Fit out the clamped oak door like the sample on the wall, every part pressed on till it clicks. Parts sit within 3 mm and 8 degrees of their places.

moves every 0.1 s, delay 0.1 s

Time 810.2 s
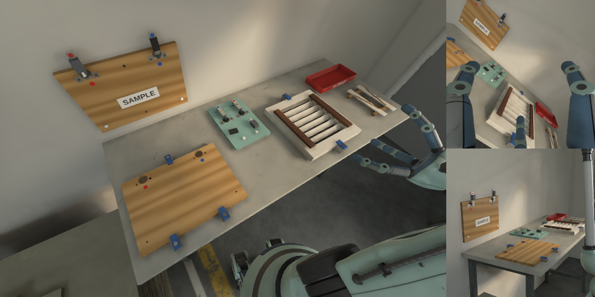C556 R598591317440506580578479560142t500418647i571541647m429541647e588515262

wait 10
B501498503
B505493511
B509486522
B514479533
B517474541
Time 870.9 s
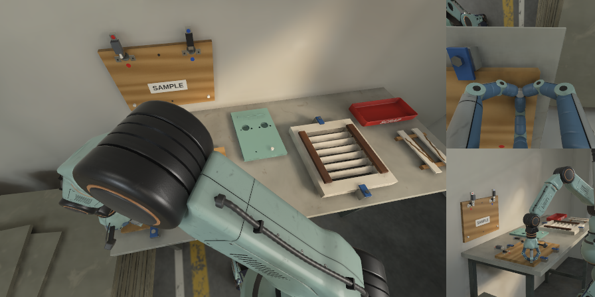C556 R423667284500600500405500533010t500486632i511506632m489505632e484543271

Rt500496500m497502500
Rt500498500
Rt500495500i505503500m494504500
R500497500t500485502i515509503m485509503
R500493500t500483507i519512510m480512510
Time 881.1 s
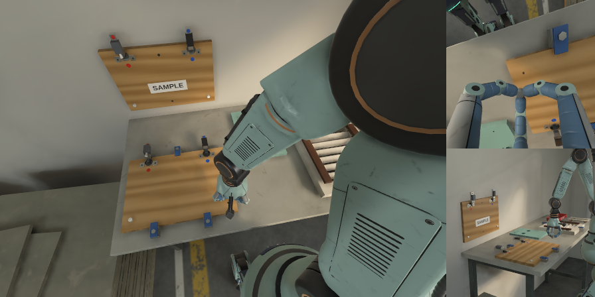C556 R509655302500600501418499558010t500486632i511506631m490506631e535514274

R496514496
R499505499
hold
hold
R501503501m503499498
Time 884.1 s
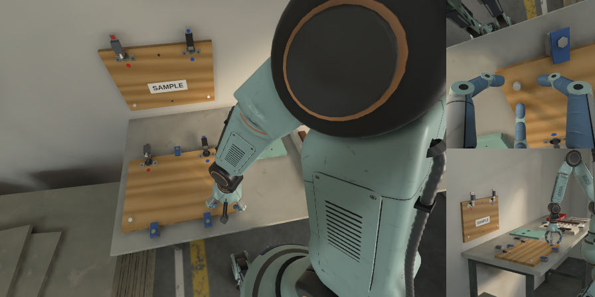C556 R505663300500600500419500558062t500461641i534520642m466519642e527518281

R492497507
R491498507t500499500
R491498507
R492499506
R494500505
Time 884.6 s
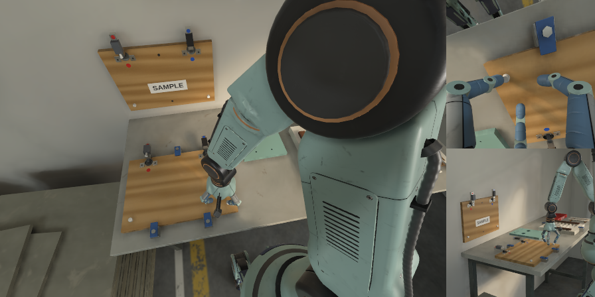C556 R500661304500600500419500558063t500460642i534520642m466520642e526519281

R496501503
R498503501
R499507500
R500510500
R499513500t500499501
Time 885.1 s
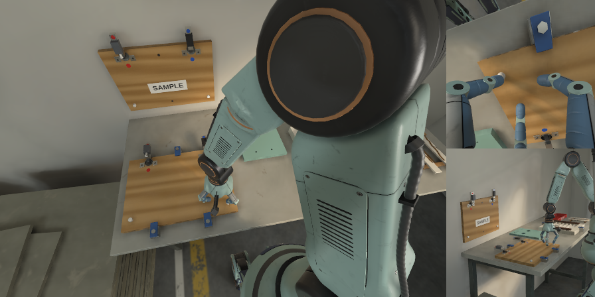C556 R499662305501600500419501558063t500461640i534520642m466520642e525520282

R499515501
R498516501t500497504
R498518501
R497518502t500495506
R497517502t500494507
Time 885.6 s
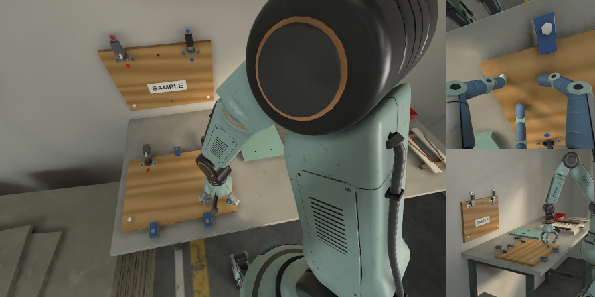C556 R499664305503600497418504558061t500464637i534520642m466520642e522522284

Rt500493508
Rt500493509
R497515502t500492511i503501503m498501503
R497508502
R497498502t500492510m499501502
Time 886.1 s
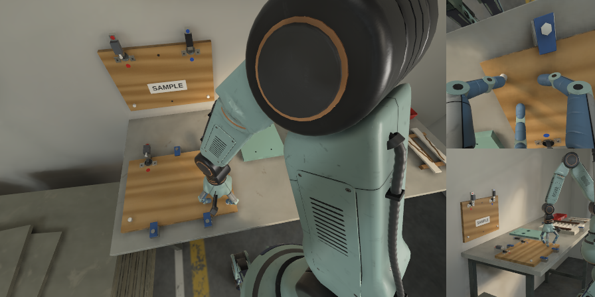C556 R499663305504600497418505557064t500463641i536520643m464520643e522522284

R499486502504501505500
R501471503504501505500
R501456507504500505500t500501498
R500451512504500504500t500503496
R498453519507500506500t500502496
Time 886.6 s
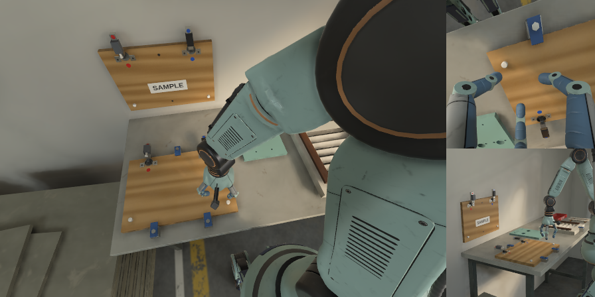C556 R498648307498600502418497558069t500457648i537521645m464521645e532514274

R498460524509500508500
R499469527511501509500
R499477529512500510500
R498487527509500508500
R498494523506500505500
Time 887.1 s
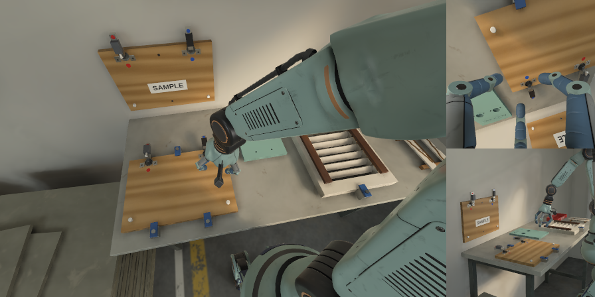C556 R497631320484597518420476556069t500458644i537521645m464521645e545508261

R499498513
R500500504
hold
hold
hold
hold
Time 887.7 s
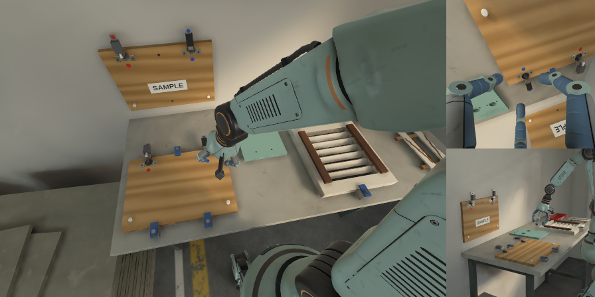C556 R497629327480595523422470554069t500458644i537521645m464521645e545508262

R499501499
hold
hold
hold
hold
hold
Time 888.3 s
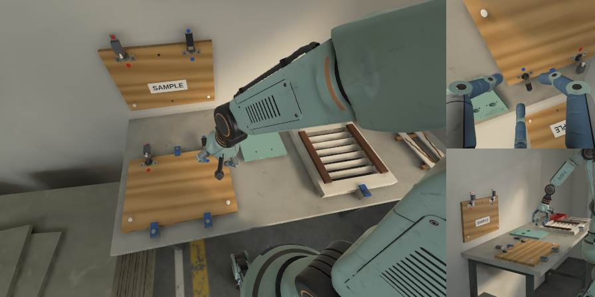C556 R496629326480595523422470554069t500458644i537521645m464521645e545508262

hold
hold
hold
hold
hold
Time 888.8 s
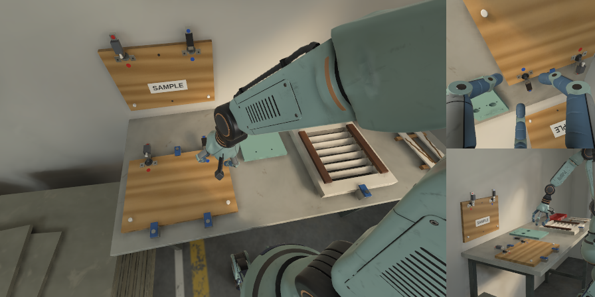C556 R496629326480595523422470554069t500458644i537521645m464521645e545508262

done
